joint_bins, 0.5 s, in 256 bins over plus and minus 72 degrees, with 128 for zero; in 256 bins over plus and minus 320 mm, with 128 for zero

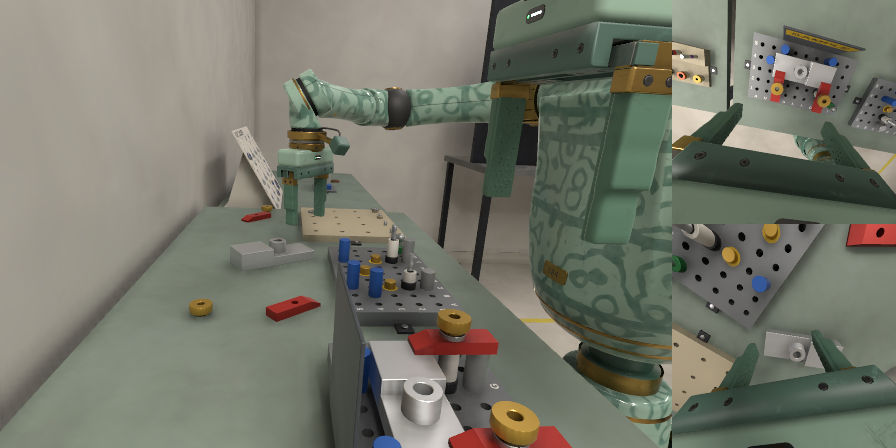R joints 90 30 -82 82 121 -115 -52, 551 -166 85, -3 -1 -100, 62 78 -2, 74. L joints 118 69 -93 113 148 -127 90, 420 343 224, 0 -1 -100, 0 -100 1, 110. Torso joints 310. Base. Camera 582 597 269, -11 -96 -25, -99 10 6

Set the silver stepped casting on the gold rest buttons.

116 112 149 90 108 124 6 172 128 128 128 128 128 128 128 255 128 128 128 128
